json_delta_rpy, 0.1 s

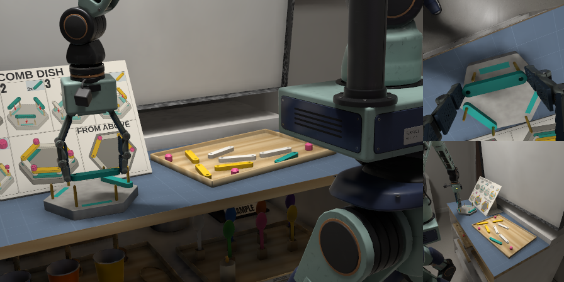R 353 426 96, 8 0 -100, 12 99 1, 97. Base. Camera -672 683 416, 86 -43 -26, -46 -89 -4

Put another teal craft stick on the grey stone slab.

{"arm": {"position": {"x": -0.4, "y": 0.6, "z": -0.4}, "grip": 0.63}}
